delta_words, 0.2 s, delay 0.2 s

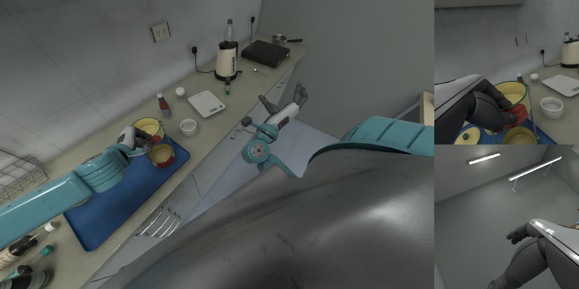R 204 296 407, 2 -6 100, 92 -39 -4, 96, tips 15 -12 123, 21 106 124, 4 106 125. L -239 423 305, 28 85 45, 57 23 -79, 0, tips 15 -40 124, 21 -51 126, 3 -51 125. Base. Head -34 56. Camera 1498, 0 83 56, 100 0 0

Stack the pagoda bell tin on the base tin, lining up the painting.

R right 0 L down 49 tipaway 0t507454468i496534477m502516489 B500500500
